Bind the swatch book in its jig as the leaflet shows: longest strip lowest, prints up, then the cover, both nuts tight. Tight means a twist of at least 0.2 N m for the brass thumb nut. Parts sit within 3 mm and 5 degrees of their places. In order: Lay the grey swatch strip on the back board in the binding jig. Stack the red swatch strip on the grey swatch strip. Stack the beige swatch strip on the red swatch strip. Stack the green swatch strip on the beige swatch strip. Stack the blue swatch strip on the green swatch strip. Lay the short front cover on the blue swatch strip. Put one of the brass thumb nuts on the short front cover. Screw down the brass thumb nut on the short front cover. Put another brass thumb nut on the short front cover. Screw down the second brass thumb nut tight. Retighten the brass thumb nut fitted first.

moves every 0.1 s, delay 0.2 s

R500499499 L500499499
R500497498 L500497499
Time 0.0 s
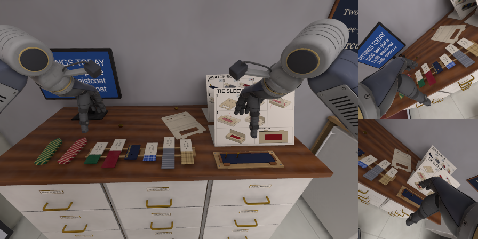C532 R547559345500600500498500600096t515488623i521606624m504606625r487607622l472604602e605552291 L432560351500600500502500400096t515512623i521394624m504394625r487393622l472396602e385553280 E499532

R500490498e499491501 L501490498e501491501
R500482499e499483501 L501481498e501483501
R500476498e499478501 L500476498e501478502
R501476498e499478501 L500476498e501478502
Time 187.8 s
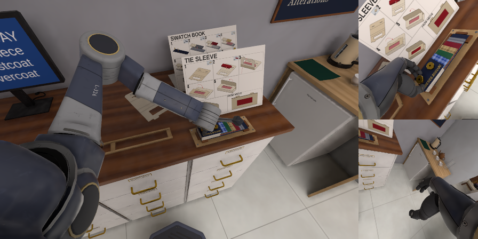C550 R624589242500600500551500586063t515508624i524585625m506586625r490540566l479539560e589539287 L525633351501600500499500400027t515474624i523432626m506432625r490459566l478461559e453544335 E521550

L499500499500445501500e539522494
L498500499500445501500
L499499499500450500500e530518492
L499500499500459500500
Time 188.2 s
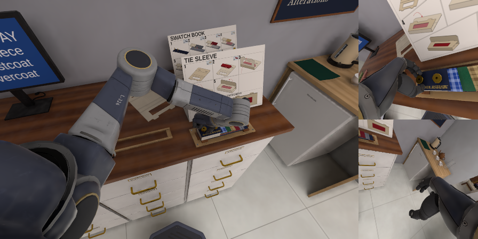C550 R624589242500600500551500586063t515508624i524585625m506586625r490540566l479539560e588539287 L525633351500600500573500432027t515474624i523432626m506432625r490459566l478461559e471553334 E521550

L498499499500473500500t500496500i500506500m500505500
L498500499500489500500
L499500499500498500500
L499500499i500503499m500501499
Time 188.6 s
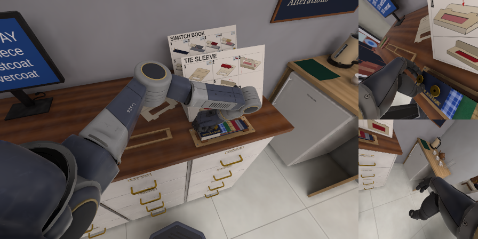C550 R623589242500600500551500586063t515508624i524585625m506586625r490540566l479539560e588539287 L525633351500600500598500478023t515472624i524434626m506435625r490459566l478461559e479560331 E521550

Lt501491498i499507498m500504498r500500498l501500499
Lt502484495i499510497m500507497r500500497l501499497
L499499499500508500500t502484495m500507497
L499499499500520500500t501484495i498511497m500508497r500500497l501500497
L499499499500534499500t501486496i498510497r500500497l500500498e486487506
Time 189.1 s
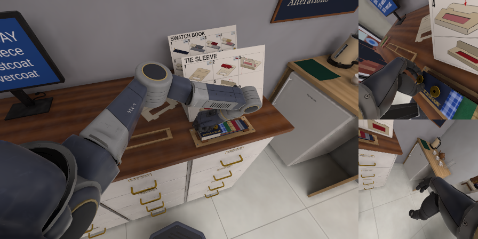C550 R624589242500600500551500586063t515508624i524585625m506586625r490540566l479539560e589539287 L525633351500600500598500478018t515470624i524436626m506437625r490459565l479461558e480560331 E521550

L499499499500546499500t500491498i498508498m500505499l500500498
L499499499500553500500t501490497i499509497m500506498r500500497l500500498e471478507
L499499499500555500500t501489497l500499498
L499500499500554500500r500500497l500499498e463478504
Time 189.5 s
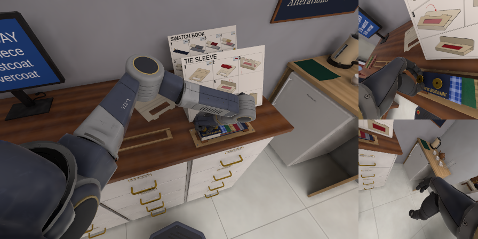C550 R624589242500600500551500586063t515508624i524585625m506586625r490540566l479539560e589540287 L525633351500600500576500435018t515470624i524436626m506437625r490459561l479460555e473556333 E521550

L499500498500554500500i498507498m500505498r500499497l500499498
L499499498500555500500t501489497e455482499
L499500498499555500500
L499500498499549499500t501490497r499499499l500499499e462487494
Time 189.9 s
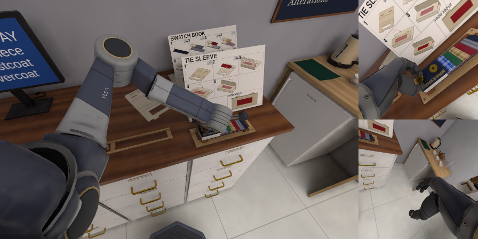C550 R624589242500600500551500586063t515508624i524585625m506586625r490540566l479539560e589539287 L525633351499600500504500400018t515470624i524437625m506437625r490459558l479459552e457546335 E521550

L499499497500540499500i499508498
L499499497500527499500t500495499i500504499m500502499
Lt500501500i500501500m500501500r501501500l500501501
L500500499499502500500t500502500i500499500m500499500
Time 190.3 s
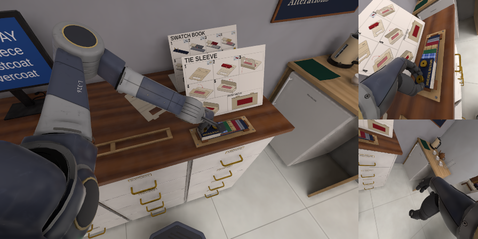C550 R624588242500600500551500586063t515508624i524585625m506586625r490540566l479539560e589539287 L525633350499600501436500423018t515470624i524436626m506437625r490458556l478458551e442539332 E521550

Lt500503500i499498500m500498500
Lt500503500i499497500m500497500
Lt500502500
L499500499
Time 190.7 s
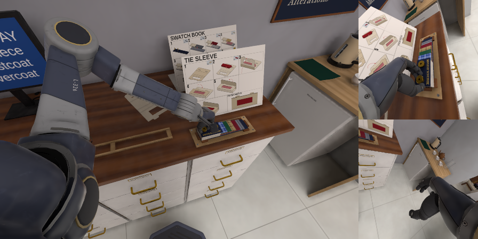C550 R624588242500600500551500586063t515508624i524585625m506586625r490540566l479539560e589539287 L525632350499600501428500431022t515472624i524434626m506435625r491459557l478459552e440537332 E521550

hold
Lm500500499
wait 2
L499499499500486500500e506506503
L500499499500471500500
L501500499500459500500i500499499r500501502l501500502e527516507
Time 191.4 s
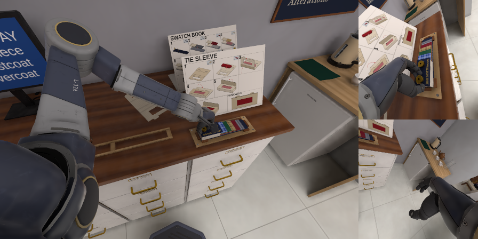C550 R624588242500600500551500586063t515508624i524585625m506586625r490540566l479539560e589539287 L525633350500600500428500430026t515474624i523432626m506432624r491459557l478459552e440538332 E521550

L500500499501450500500e541516506
L501499499501446500500m500500501
L501499499501445500500t500501500r499500502l500502502e547519501
L500500499500444500500i501501500r499499505l500502503e548518497
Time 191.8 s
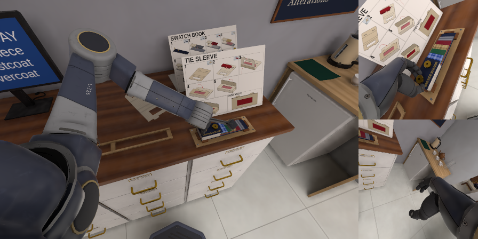C550 R624589242500600500551500586063t515508624i524585625m506586625r490540566l479539560e589539287 L525633350500600500478500402027t515474624i523431625m506432624r491460558l479459553e451544335 E521550

L499499499500445501500m500499500
L499499499500445501500r500500504l501501502e537523493
L499500500500446500500r500500502l500500502
L498500500500455500500r500500502l500500502e523516493
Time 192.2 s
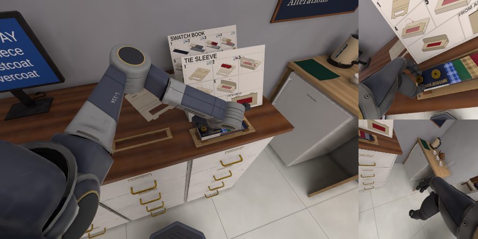C550 R624589242500600500551500586063t515508624i524585625m506586625r490540566l479539560e588539287 L525633351500600500557500418027t515474624i524432625m506432625r490459562l478461556e469552334 E521550

L498500499500466500500t500497500i500503500m500504500r500500502l500499502
L498499499500481500500i500504500m500505500
L498499499t500497500i500504500m500505500
Lt500497500i500504500m500503500
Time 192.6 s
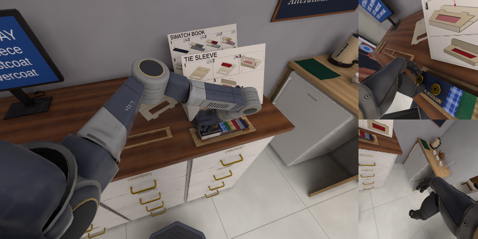C550 R623587242500600500551500586063t515508624i524585625m506586625r490540566l479539560e588539287 L525631351500600501596500473026t515474624i524433625m506432625r490459565l478461559e479558332 E521550

Li499500500m500501500
Lt500496499i499503499m500503499
L499500499500500500500t501485495i498508497m500508496r500500497l500500498
Lt502476492i498513496m500513495l501500497
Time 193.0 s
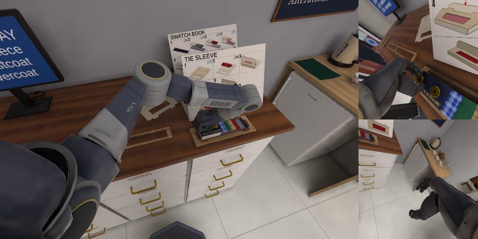C550 R624587242500600500551500586063t515508624i524585625m506586625r490540566l479539560e589539287 L525631351500600500598500478021t515471624i524435626m506436626r490460566l479461559e480559331 E521550

L499499499500502500500t502479493i498512496m500511495r500500497
L499499499500514500500m499511495r500500497l501499498
L499499499500527500500t502481494i499511497m499511496r500500497l501500498e490488503
L499499499500540499500t501482494i499510497m499510496r500500497l500500498
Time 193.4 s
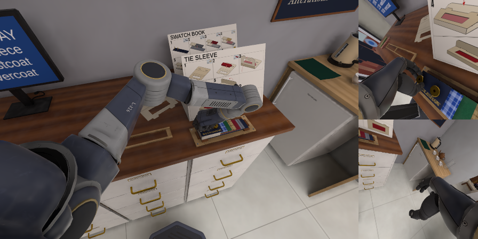C550 R624587242500600500551500586063t515508624i524585625m506586625r490540566l479539560e588539287 L525631350500600500597500474017t515469624i524436625m507437625r490460563l479461556e480559331 E521550

L499499499500550500500t501484495m500509497r500500497l500500498e475481507
L499499499500554500500t500485495i498509497m500508496l500500498
L499499499500555500500t500487496i498508498m500508497r500499497l500499498e462480506
L499500499500554500500t500488496m500507497l500499498e460478503
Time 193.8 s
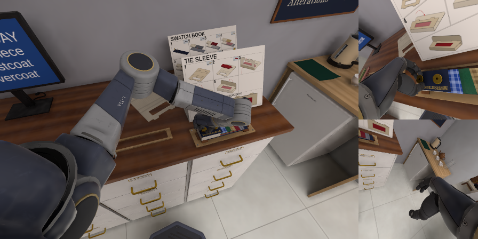C550 R624589242500600500551500586063t515508624i524585625m506586625r490540566l479539560e589540287 L525633351499600500561500421017t516469624i524436625m506437625r490460559l479460554e472554334 E521550

L499500498500554500500
L499499498500554499500i499507498r499499499l500499499e452485498
L499500498499553499500e457484495
L499500498499545500500r499499499
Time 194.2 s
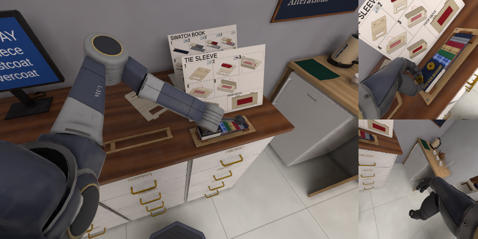C550 R624588242500600500551500586063t515508624i524585625m506586625r490540566l479539560e589539287 L525633351499600501483500401018t515470624i523436625m506437625r490459557l479459552e455545335 E521550

L499499497500535499500t500490497i499506498m500505498e481487494
L499499498500519499500t500497499i500502499m500502499
Lt500501500i500499500m500499500r500501500
L500500498499500500500t500503500i500498500m500498500
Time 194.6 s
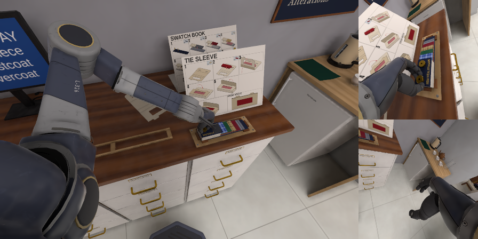C550 R624589242500600499551500586063t515508624i524585625m506586625r490540566l479539560e589539287 L525633350500600501429501429018t515469623i523436625m506437625r490458556l478458551e441539332 E521550

Lt500503500i500498500m500498500
hold
Lt500501500i500499500
hold
hold
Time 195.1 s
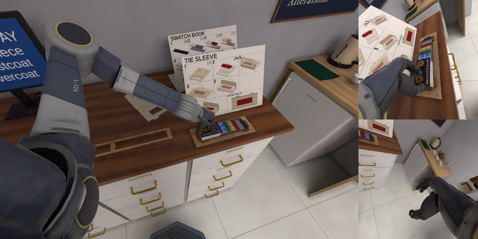C550 R624589242500600500551500586063t515508624i524585625m506586625r490540566l479539560e589539287 L525633350500600500428500430025t515473623i524433625m505433625r490459556l478458551e440538332 E521550

Lm500500499
L499499499500498500500
L499499499500487500500
L500499499500473500500
L500500499501459500500e527516507
L500500500501450500500m500501500
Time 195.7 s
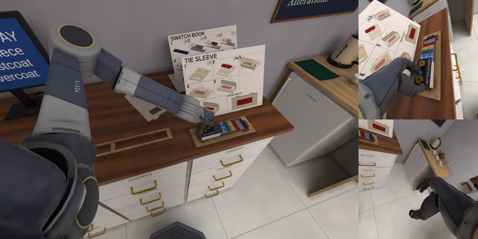C550 R624589242500600500551500586063t515508624i524585625m506586625r490540566l479539560e589539287 L525633350500600500439499421025t515473623i524432625m505433625r490459556l478458551e441539333 E521550

L501499500501446500500e547518504
L501499499500445500500m500499500r500500503l501501502e548518501
L500499499500444500500t500501501r500501504l501502503e547518497
L499500499500444501500l501502503
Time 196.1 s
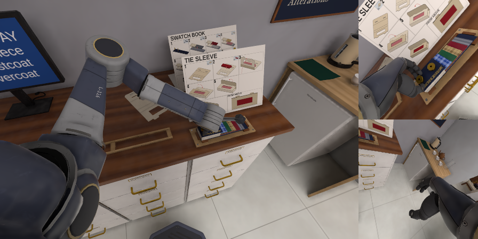C550 R624589242500600500551500586063t515508624i524585625m506586625r490540566l479539560e589539287 L525633351500600500509500400025t515473623i524432625m505434625r490459556l478458551e455547335 E521550

L499500499500445501500r500501503l500502503e538522493
L499499500500447500500i500499500m501499501
L498500500500455500500t500501500r500500502l500500502
L498500499500466500500t500496500i500504500m501503500r500499505l500500504e518512494
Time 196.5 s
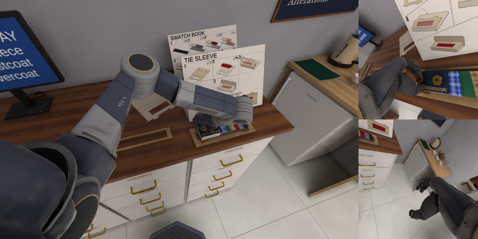C550 R624588242500600500551500586063t515508624i524585625m506586625r490540566l479539560e588540287 L525633351500600500580500440026t515474624i524432625m505432625r490460561l479461555e472555334 E521550

L498499499500481500500t500495500m500505500
Lt500495500i500505500m500505500
Lt500497499i500501499m500501499
Lt501490497i499504499m500504498r500500498l501499498
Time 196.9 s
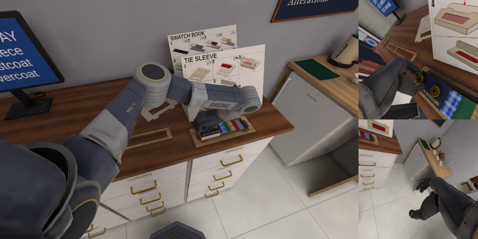C550 R623589242500600500551500586063t515508624i524585625m506586625r490540566l479539560e588539287 L525633351500600500598500478021t515471625i524435626m506435625r490460566l478461559e479560331 E521550

Lt501482494i499508497m499507496r500500497
L499499499500502500500t501482494i499509497m499508497r500500497l501499497
L499499499500513500500t502482494r500500497l501500497
L498499499500527500500t502481494i498511497m500509497r500500497l501500498
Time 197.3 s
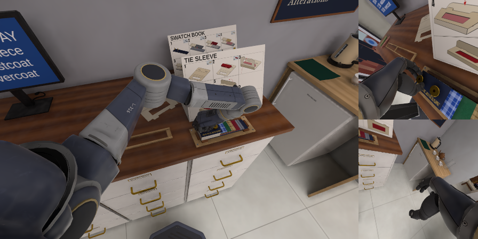C550 R624588242500600500551500586063t515508624i524585625m506586625r490540566l479539560e588539287 L525633350500600500597500477018t515469624i524435625m506436624r490460564l479461558e479560331 E521550

L498499499500541500500r500500497l500500498e482486507
L498499499500550500500t501480493r500500497l500500498e475478507
L498499499500554500500t501481494l500500498
L499499499500555500500t500483494i498510497m500508497r500499497l500499498e462481506
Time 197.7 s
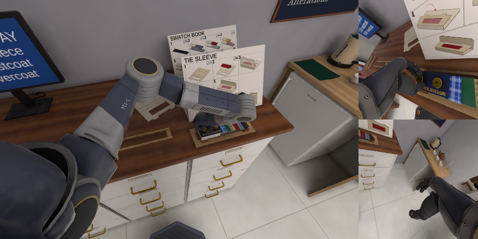C550 R623589242500600500551500586063t515508624i524585625m506586625r490540566l479539560e588539287 L525633350500600500576500435017t516468624i524435625m506436625r490460561l479460555e474557333 E521550

L499499499500554499500t500484495l500499498e460481503
L499499499500554499500t500485495i499509497m500507497
L499499499500554500500t500486496r500499499l500499499e453484498
L499500498500553500500i499508498m500506498r500499499e458483495
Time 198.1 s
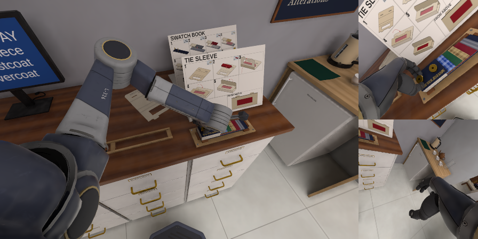C550 R624588242500600500551500586063t515508624i524585625m506586625r490540566l479539560e589539287 L525633350500600500504500400017t515468624i523435625m506436625r490459557l478459552e459548335 E521550

L499500498500545499500l500499499
L499499498500535499500t500489497i499506499m500505499e480486494
L500499499500519499500t500497499i500502499m500502499
L500499499499506500500t500501500i500500499m500500499l500501501
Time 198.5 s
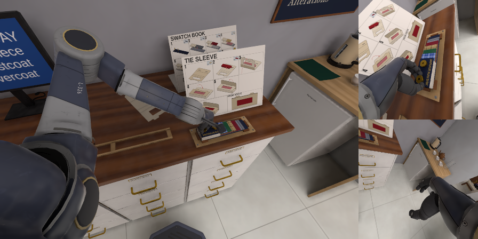C550 R624589242500600500551500586063t515508624i524585625m506586625r490540566l479539560e589539287 L525633350500600501436500423018t515468624i524435625m506436625r490458557l478458551e442542333 E521550

Lt500502500i500498499m500498499
Lt500503500i500498500m500498500
Li500498500m500498500
Li500499500
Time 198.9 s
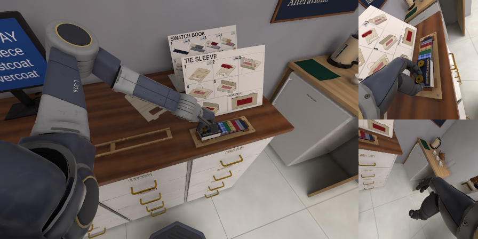C550 R624589242500600500551500586063t515508624i524585625m506586625r490540566l479539560e589539287 L525633350499600500428500431022t515471624i524433625m506434625r490458556l478459552e440538332 E521550

L499500499i500501500
Li500501500
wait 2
L499499499500486500500t500502500r500501502l501500502
L500499499500471500500i500499500r500502506l501501505e512517506
L500500498501459500500e527517507
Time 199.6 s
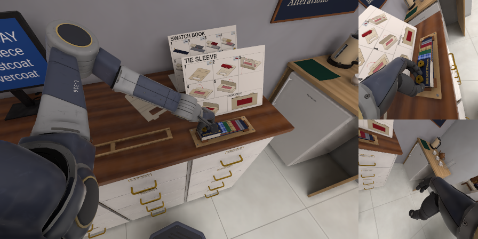C550 R624589242500600500551500586063t515508624i524585625m506586625r490540566l479539560e589540287 L525633350500600500428500430024t515472624i524433625m506432625r490458556l478459552e440538332 E521550

L500500499501450500500e541515506
L501499500501446500500r500500502
L501499499500445500500r500500502l500500501e547520501
L500500499500445500500r500500502l500500502
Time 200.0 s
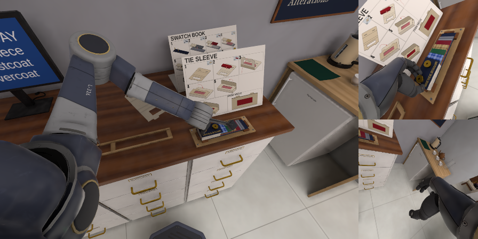C550 R624589242500600500551500586063t515508624i524585625m506586625r490540566l479539560e589539287 L525633350500600500478500402027t515474624i524432625m506432625r490460562l479460556e450545335 E521550

L499500499500445501500r500500502e542521495
L499500499500445501500r500500502
L499500499500447500500t500501500l500500501e532519492
L498500499500455500500
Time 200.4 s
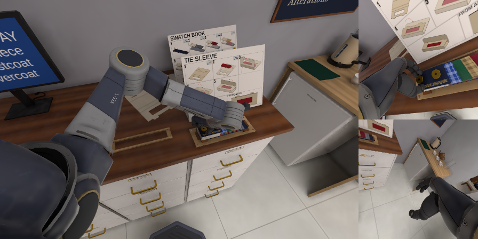C550 R624589242500600500551500586063t515508624i524585625m506586625r490540566l479539560e588539287 L525633351501600500557500418027t515474624i524432625m506432625r490460565l478460558e468554335 E521550

L499498500500466500500t500497500i500502500m500503500
L499499499500481500500t500496500i500503500m500504500l501501501
hold
L498500499t500497500i500503500m500503500
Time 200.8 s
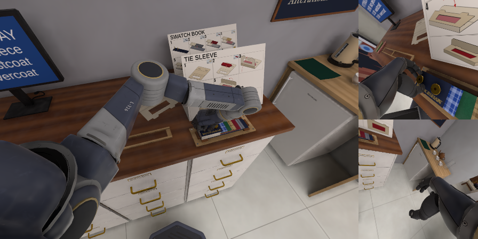C550 R624587242500600500551500586063t515508624i524585625m506586625r490540566l479539560e588539287 L525631351500600501596500473026t515474624i524432625m506433625r490460566l478460559e478560332 E521550

Lt501495499i499501500l500500499
L499499500500500500500t502483495i498507498m500507497r500500498l500500498
L499500499500502500500t503472489i498512496m500512494r500500497l500500497
L499500499500513500500t503474490e497494501
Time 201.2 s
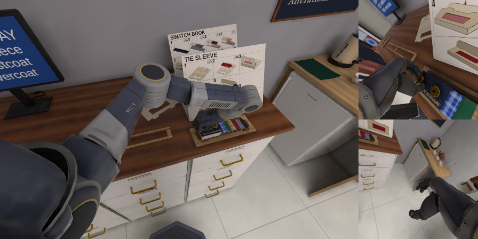C550 R624587242500600500551500586063t515508624i524585625m506586625r490540566l479539560e588539287 L525632351500600500598500478020t515471624i524435625m506436625r490460566l479461560e479561331 E521550

L498499499500527500500i498513496m500512495r500500497l501499497
L498499500500541500500t502478492r500500497e481483507
L499499499500550500500i498512497m499511496l501499498
L499499499500554500500t501480493i499511497m499510496r500500497l500500498e469480507
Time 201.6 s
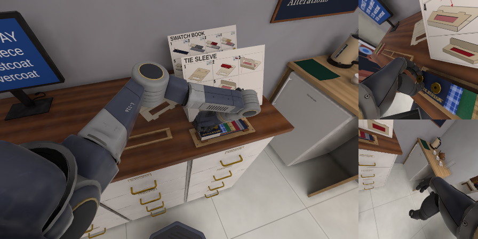C550 R623589242500600500551500586063t515508624i524585625m506586625r490540566l479539560e588539287 L525633350500600500591501459017t516468623i524435625m506437624r490460563l479461556e477560332 E521550

L499500499500555500500t501482494i499510497l500500498
L499500499500554500500t500484495i499509497m500509497r500499497l500500498e458480504
L499500499499554500500t500485495m500508497l500499498
L499500498499555500500t500485495i499507498m500507497r499499498e452484498
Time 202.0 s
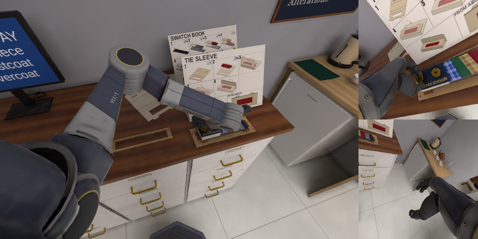C550 R624589242500600500551500586063t515508624i524585625m506586625r490540566l479539560e589539287 L525633351499600501534501406017t515468624i524436625m505437625r491460559l479460554e464551335 E521550

L499500498499553499500t501485495r499499499e458482494
L499500498500545499500l500499499
L499499498500534499500t500489497i499506499m500505498
L500499498500519499500t500496499i500502499m500502499
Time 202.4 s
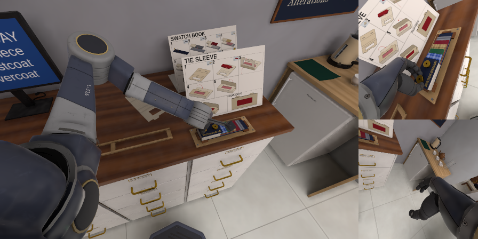C550 R624589242500600500551500586063t515508624i524585625m506586625r490540566l479539560e589540287 L525633350499600500455500411017t515469624i524436625m505437625r490459557l479459552e445543334 E521550

Lt500501500i500500499m500499500l500501501
L500500498499501500500t500502500i500498500m500498500r500501500
Lt500503500i500498500m500498500
Li500498500
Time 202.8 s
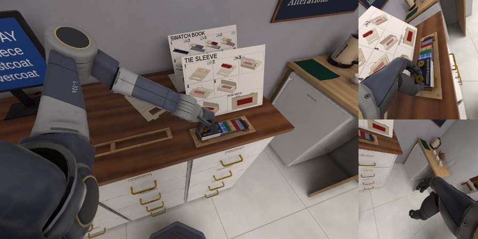C550 R624588242500600500551500586063t515508624i524585625m506586625r490540566l479539560e589539287 L525633350500600501428501430019t515469624i524434625m505435625r490459557l478459551e438540332 E521550

L500499499i500499500
Li500501500
hold
hold
hold
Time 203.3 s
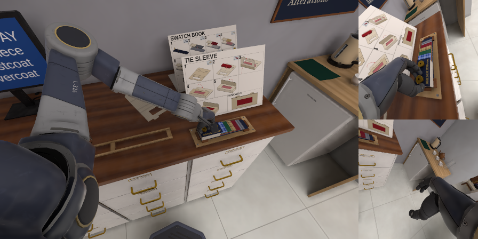C550 R624588242500600500551500586063t515508624i524585625m506586625r490540566l479539560e589539287 L525633350500600500428500430024t515472624i524433625m505433625r490460557l478459552e439540332 E521550

L499500499500486500500e506506503
L499500499500471500500
L500500499501459500500t500501500r500500501e527517507
L500500499501450500500e542515506
L501499499500446500500
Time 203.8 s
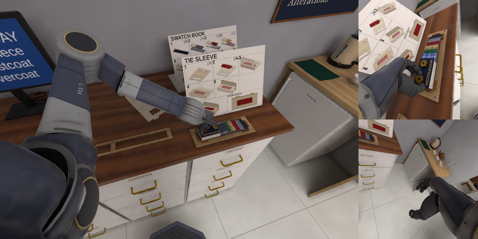C550 R624589242500600500551500586063t515508624i524585625m506586625r490540566l479539560e589539287 L525633350500600500451500413024t515472624i524433625m505433625r490460557l478459552e441543334 E521550

L501499499500445500500m500499500r500500501l501500501e548519501
L500499499500445501500i500499500r500500503
L499499499500445501500t500501500m501499500r500500503l500500503e542521495
L498500499500445500500r500500504l500500503
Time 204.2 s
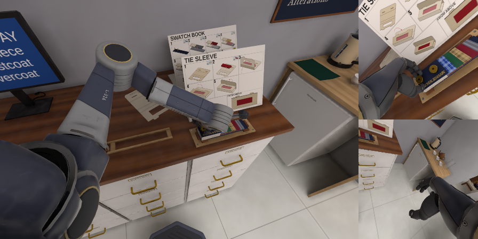C550 R624589242500600500551500586063t515508624i524585625m506586625r490540566l479539560e588540287 L525633351501600500529500404025t515473624i524433625m505433625r490460558l478460553e459550336 E521550

L499500500500446500500r500500504l500500503e534518491
L499500499500454501500r500500504l500500503
L499499499500466500500t500497500i499503500m500503500r500500503l501501504
L498500499500482500500m500504500r500500502
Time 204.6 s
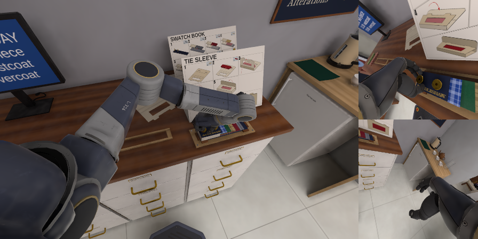C550 R624590242500600500551500586063t515508624i524585625m506586625r490540566l479539560e589540287 L525634351500600500590500456026t515474624i524432625m506432625r490460563l478460556e475560333 E521550

L498500500500494500500i500504500m500504500
Lt500497500i500499500m500503500
Lt500501500i500499500m501500500
L499499499t501489497i499505499m500505498r500500499l500500499
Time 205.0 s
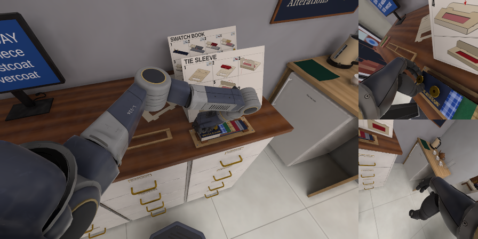C550 R623590242500600500551500586063t515508624i524585625m506586625r490540566l479539560e589540287 L525634351500600500598500478021t515472624i524435625m506436625r490460566l479461560e479563331 E521550

Lt503477492i498512497m499511495r500500497l500500497
Lt503471488i498515495m499515493
L498499499500502500500t503474490m499513494r500500497l501500497
L498499499500514500500r500500497l501499498
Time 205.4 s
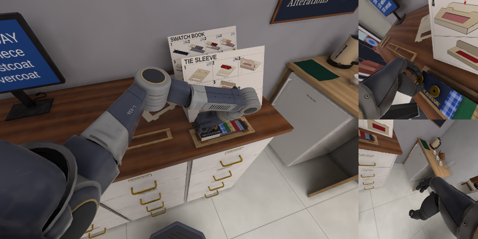C550 R624590242500600500551500586063t515508624i524585625m506586625r490540566l479539560e589540287 L525634351500600500598500478017t515469623i524436625m506437625r490460564l479461558e479563331 E521550

L498499499500527500500t503477491i498513496m500512495l501499498e488491505
L498499499500540500500t501484495i498509497m500508497r500500497l500500498
L499499499500550500500t501487496i499507498m500506498l500500498e473482508
L499499500500554500500t500487496r500499497l500500498e469478507
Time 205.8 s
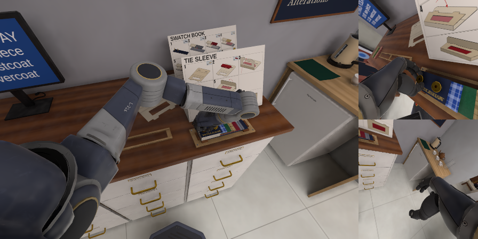C550 R623588242500600500551500586063t515508624i524585625m506586625r490540566l479539560e589539287 L525633350500600500587500451017t515469623i524436625m506437624r490460561l479460555e477560332 E521550

L499500499500555500500t500486496i499508498m500507497l500499498e462477506
L499500499500554500500t501484495i499509498m500508497r500499498l500499498
L499500498500554500500e455481501
L499500498499554499500t501484495r499499499l500499499
